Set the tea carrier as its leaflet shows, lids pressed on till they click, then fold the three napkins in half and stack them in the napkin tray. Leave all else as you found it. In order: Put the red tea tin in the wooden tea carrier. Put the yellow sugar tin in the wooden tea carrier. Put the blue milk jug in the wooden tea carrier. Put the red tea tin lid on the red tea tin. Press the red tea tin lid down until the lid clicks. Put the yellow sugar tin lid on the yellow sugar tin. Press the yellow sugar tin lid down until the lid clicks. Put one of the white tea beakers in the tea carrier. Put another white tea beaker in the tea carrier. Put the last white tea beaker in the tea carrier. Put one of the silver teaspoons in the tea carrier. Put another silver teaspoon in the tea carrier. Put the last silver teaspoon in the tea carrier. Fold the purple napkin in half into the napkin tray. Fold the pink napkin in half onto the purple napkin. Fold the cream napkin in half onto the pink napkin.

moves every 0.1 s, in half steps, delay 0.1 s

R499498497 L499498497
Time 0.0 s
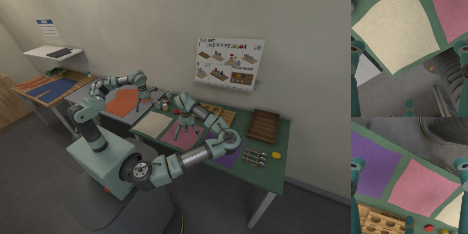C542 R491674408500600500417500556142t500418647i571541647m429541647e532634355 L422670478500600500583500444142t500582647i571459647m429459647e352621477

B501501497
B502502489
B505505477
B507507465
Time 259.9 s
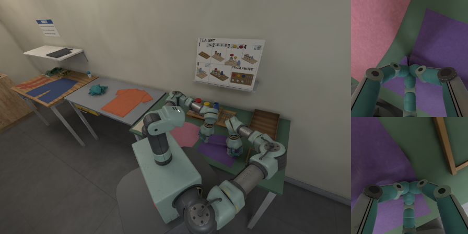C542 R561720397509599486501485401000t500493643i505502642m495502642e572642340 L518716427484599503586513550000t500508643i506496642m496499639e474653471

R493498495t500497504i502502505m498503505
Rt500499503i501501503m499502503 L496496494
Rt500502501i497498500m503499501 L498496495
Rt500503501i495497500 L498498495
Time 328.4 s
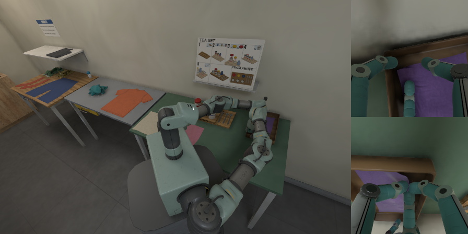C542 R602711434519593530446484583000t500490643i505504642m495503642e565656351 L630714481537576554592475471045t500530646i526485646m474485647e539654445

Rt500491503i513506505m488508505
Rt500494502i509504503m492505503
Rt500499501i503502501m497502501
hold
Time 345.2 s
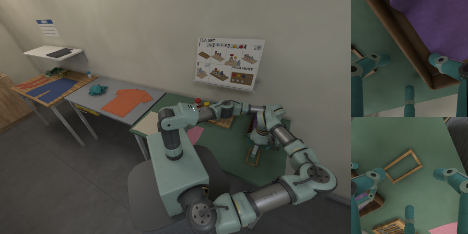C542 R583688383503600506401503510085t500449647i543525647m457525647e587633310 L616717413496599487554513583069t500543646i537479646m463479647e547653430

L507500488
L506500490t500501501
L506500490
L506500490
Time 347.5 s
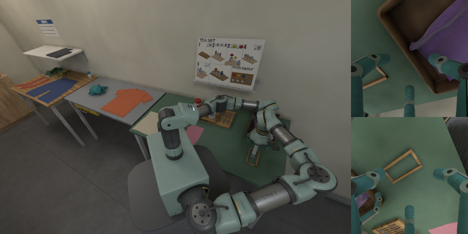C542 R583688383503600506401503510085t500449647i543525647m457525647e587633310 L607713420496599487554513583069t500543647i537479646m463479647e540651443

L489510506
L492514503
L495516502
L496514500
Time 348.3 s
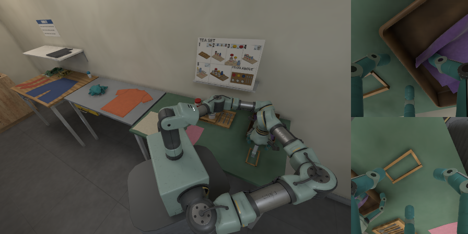C542 R583688383503600506401503510085t500449647i543525647m457525647e587633310 L605717422496599487554513583069t500542647i537479646m463479647e538653446

L487500510
L485500511t500501500
L484500513
L482500514t500502500
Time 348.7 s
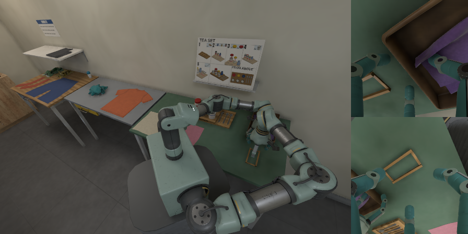C542 R583688383503600506401503510085t500449647i543525647m457525647e587633310 L603717424496599487554513583068t500542647i537479646m463479647e537653448

L483500517
L483500515
L484500513
hold
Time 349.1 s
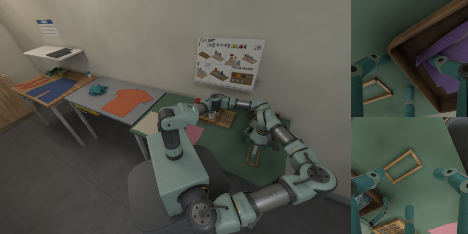C542 R583688383503600506401503510085t500449647i543525647m457525647e587633310 L601717427496599487554513583069t500542646i537479646m463479647e534653451

Lt500502500
hold
hold
R498500499500492500500 L498492499
R498504499498486499500t500501500i499499500m501500500 L501484498
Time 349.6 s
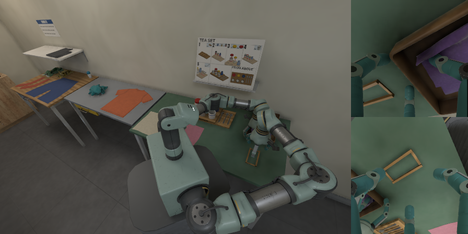C542 R583688383503600506401503510085t500449647i543525647m457525647e587633310 L600717428496599487554513583069t500543646i537479646m463479647e533653452

R499508502496476499500i500500499 L503478497t500501501
R499510502496472499500i499499500 L505472493t500499500
R499510504494466498500t500505499i495497499m506496499 L506466491
R497512503494464500500t500501500i499499500m501499500 L506460491t500499500e512490485
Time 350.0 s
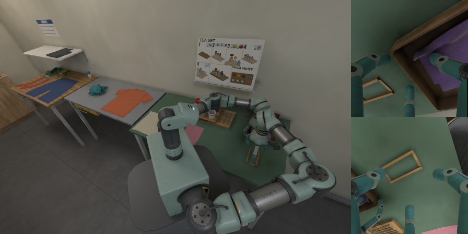C542 R583690383503600505400503499083t500450647i543525646m457525647e586633311 L601714428496599487554514583070t500544647i537479646m463479647e534652452

R497512503494462500500 L506458491e512488485
R499512504494462500500t500499500 L501458492e511484489
R499514504494460498500 L487462489
R499516504494460498500t500501500i499500500m501499500 L472462485
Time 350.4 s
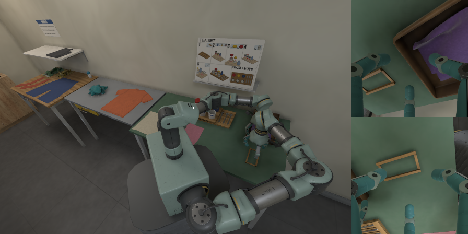C542 R583692384503600502403503477080t500451647i541524646m459524647e586631313 L602708427496599486554514583069t500543647i537479646m463479647e535649451

R499512504494460498500i499500500m500499500 L454460480
R499514504494460500500m501499500 L442458477
R499512504494462500500t500501500 L430466481502506501500
R497514503494462500500i499499500 L422476486503512503500
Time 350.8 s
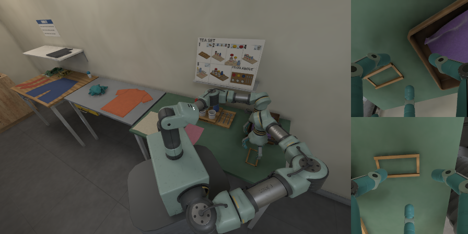C542 R583695385504600498411503454079t500452647i541524646m459523647e585631316 L596702424496599487554513583069t500543647i537479646m463479647e531646455

R497514503494462498500t500505499i494496499m506497499 L415490497505522504500
R499514504494460498500t500501500i500499500m501500500 L411500504507528503500
R499514504494460500500t500501500i501500500 L407508507507534503500
R499514504494460500500i501501500m499501500 L406510508509534504500
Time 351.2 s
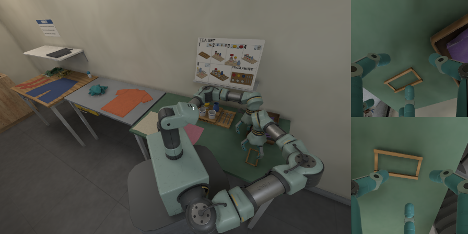C542 R583698386505600496424501435072t500455646i538522646m462522646e584631319 L582700423494599490562512578069t500543647i537479646m463479647e523644463

R497514503494460500500 L406510508509536506500
R499514504494460498500i499500500m501499500 L406510508509534504500
R499514504494462498500t500501500 L406510508509534504500
R499514504494462498500 L406510508509534504500
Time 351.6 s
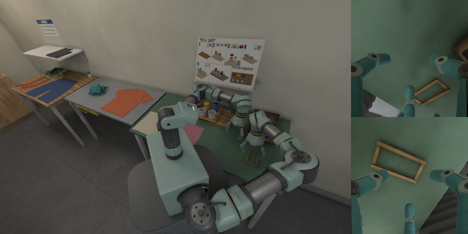C542 R583701387506600493442498419074t500455646i539522646m461522647e583631322 L566702425491600497577509564069t500543647i537479646m463479647e515643469

R499514504494462498500t500505499i494497499m506497499e495512519 L406510508509534506500
R499512504494462500500t500501500i500500501m501500500 L409508507509534506500
R497512501494466500500i500500501 L415508508507532505500
R497510501494470500500 L424506507507528503500
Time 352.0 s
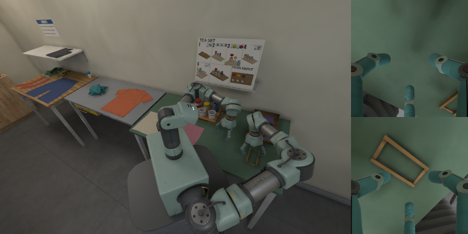C542 R583704388509599491462495408067t500458646i536521646m465521646e582631325 L550704427489599504588508547069t500543647i537479646m463479647e506642474

R497508501496476499500 L440506505506522502500
R498506499498480499500 L454504503506516502500
L472500500504510501500
R499500497
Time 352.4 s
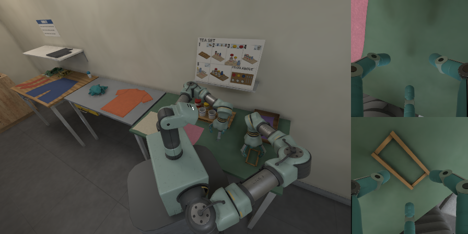C542 R583706389511599490477492403070t500457646i537522647m463522647e581632326 L539705429488599510594508534069t500543647i537479646m463479647e501642476

L496498499500502500500
L499498497
hold
hold
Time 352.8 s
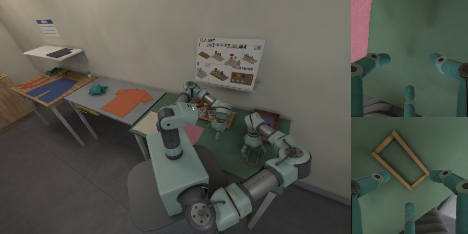C542 R583706389511599490479492402070t500457646i537522647m463522647e581632326 L537706429488599510594508532069t500543647i537479646m463479647e500642477

hold
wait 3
B498502501
B492508504
B484516507
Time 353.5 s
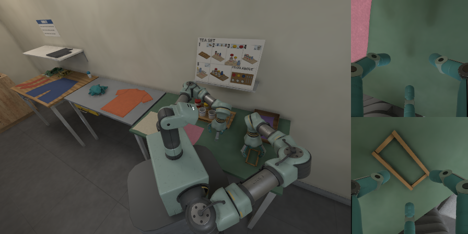C542 R583706389511599490479492402070t500457646i537522647m463522647e581632327 L537706429488599510594508532069t500543647i537479646m463479647e499642477

B476525511
B468533515
L495498502 B461539518
B457543520
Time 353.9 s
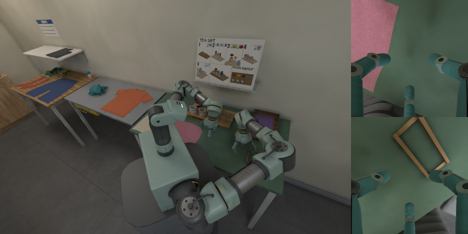C542 R569706398511599491482493402070t500457646i537522647m463522647e569631336 L522705437488599510593508535069t500543647i537479646m463479647e483642484

L499498497 B454545522
B453546522
B454546522
B456544521
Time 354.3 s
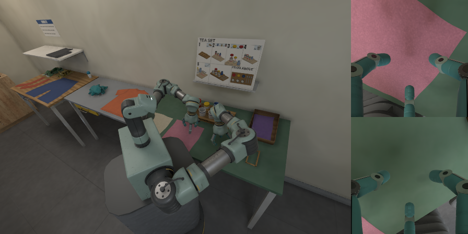C542 R540706417512599491489492401070t500457646i537522647m463522647e544632354 L491706452487599509591508541069t500543647i537479646m463479647e449642496

B460540519
B465535516
R504498495500500500500 B472528513
B480520510
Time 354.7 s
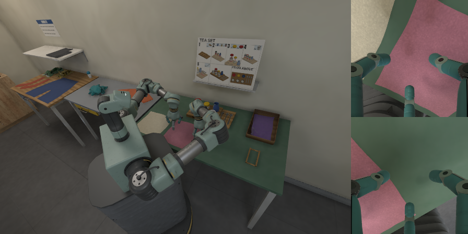C542 R513706432513599492494492400070t500457646i537522647m463522647e522632369 L462706464487599508589508546069t500543647i537479646m463479647e419642505

B489512506
hold
hold
hold
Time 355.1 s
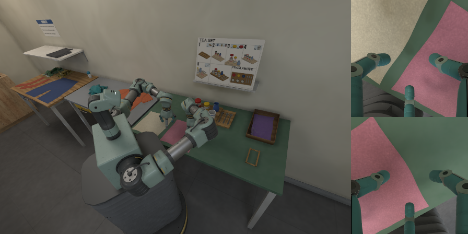C542 R505706436513599492496492400070t500457646i537522647m463522647e514632374 L453706468487599508588508548069t500543647i537479646m463479647e409642508

hold
hold
hold
hold
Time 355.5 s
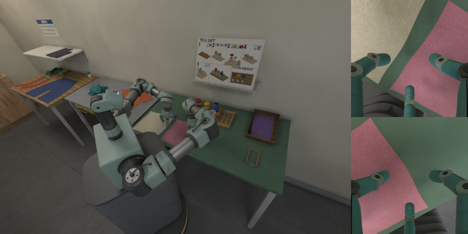C542 R505706436513599492496492400070t500457646i537522647m463522647e514632374 L453706468487599508588508548069t500543647i537479646m463479647e408642508

hold
hold
hold
hold
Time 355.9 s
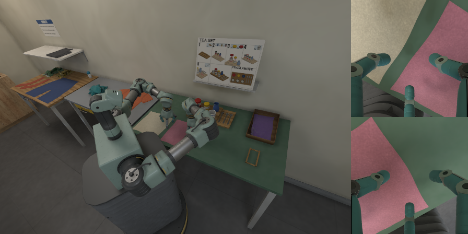C542 R505706436513599492496492400070t500457646i537522647m463522647e513632374 L453706468487599508588508548069t500543647i537479646m463479647e408642508

R500508496 L498508499
R502520494 L498520499
R507532492 L498532499
R507534492 L498536499
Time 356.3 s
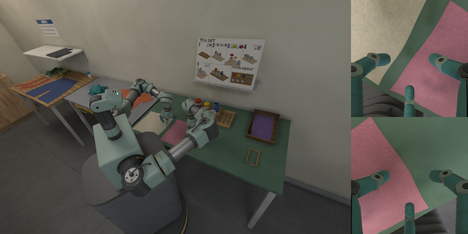C542 R505707436513599492496492400070t500457646i537522647m463522647e514633374 L453707468487599508588508548069t500543647i537479646m463479647e408643508

R507534492 L497536501
R507534492 L497534501500500500500
R505530493 L497530501
R505522493500500500500 L498524499
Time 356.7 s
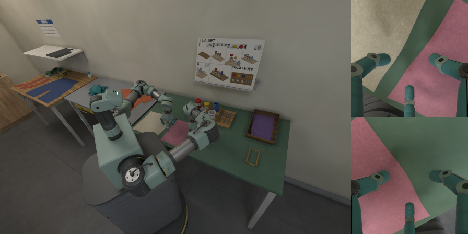C542 R507714435513599492496492400070t500457646i537522647m463522647e515637374 L453714468487599508588508548069t500543647i537479646m463479647e408646508

R502516494 L499518497
R501512496 L499512497
R499510497 L499508497500500500500
R498508499 L499506497
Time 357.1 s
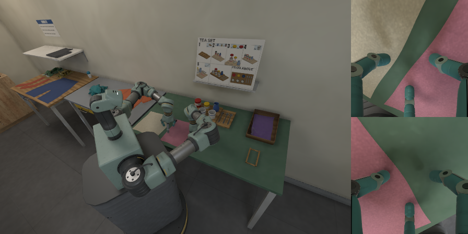C542 R508718434513599491496492400070t500457646i537522647m463522647e515639373 L453718468486599508588508548069t500543647i537479646m463479647e408649508

hold
R499502497
hold
Rm499499500
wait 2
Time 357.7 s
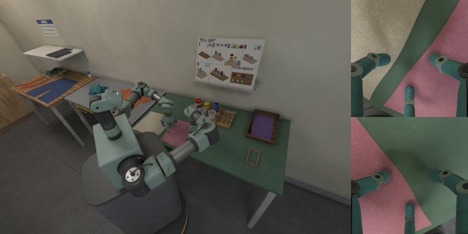C542 R507719434513599492496492400070t500457646i537522647m463522646e515640374 L453719468487599508587508548069t500543647i537479646m463479647e408649508

R499500497 L499500497
Rm498499501 L499502497
hold
Rm499499500 Lt500499500i499501500m501500500
Rt500509499i488493497m510493498 Lt500494499i492505499m508505499
Rt500518496i478487493m521487494 L501502496t500488498i485509497m515509497
Rt500523493i473484489m528484489 Lt500485497i483510495m518511495
R497498497t500494501i509505502m492505502 Lt500502501i506496501m494497501
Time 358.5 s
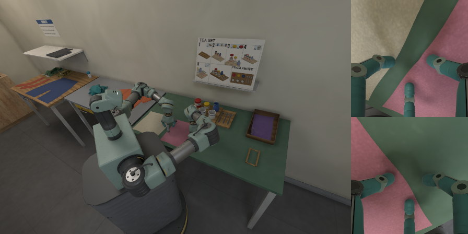C542 R508719435513599491496492400040t500469644i522513643m477513643e515640374 L453719468487599508588508548049t500536646i527485645m473485645e408649508

L497498497t500509502
Rt500485504 Lt500513502
Lt500512502m494496501
Rt500497501m495502501 Lt500510501m495497501
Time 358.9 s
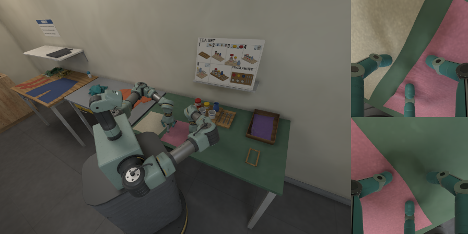C542 R507719434513599492496492400062t500460646i534520646m467519646e515640374 L453719468487599508588508548062t500538646i534480646m467481646e408649508

Rm496502501 L501498498m496497501
Rt500497501 Lt500508501
Lt500507501m496497500
Rm496502500 Lt500505501
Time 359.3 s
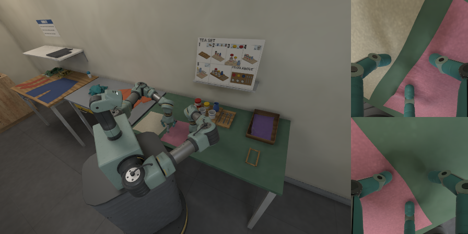C542 R507719434513599491496492400064t500460647i536521646m466520646e515640374 L453719468487599508587508548067t500543646i535479646m465480647e408649508

Rt500496500m495502500 Lm496498500
Lt500497500i494504499m506504499
hold
R499502497m497501501 L500500500497500503500t500498500i498502500m504503500
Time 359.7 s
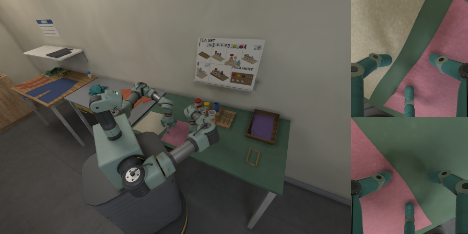C542 R507719434513599491496492400067t500459646i536521646m464521646e515640374 L453719468487599508587508548065t500542647i533481646m465480646e408649508

L500502500494500504500t500501500i504498501m498499501
L498502499491500505500t500501500i506496501m496497501
Rt500497501
Rm498501501 L495502496m498499500
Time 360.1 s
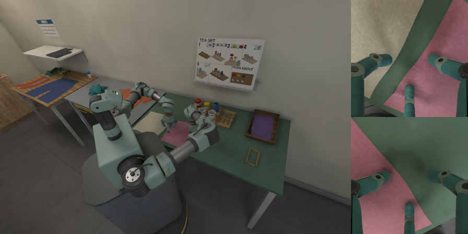C542 R507719434513599492496492400068t500458646i536521646m464521646e515640374 L453719468486599505587510548066t500542646i535480647m465480647e408649508

Rt500502500i496498500m503498500 L495504491
Rt500507499i491495499m509495499 L492504488t500501501
Rt500510498i488493497m513492497 L491504484
Rt500508499i492495498m510493498 L490504481
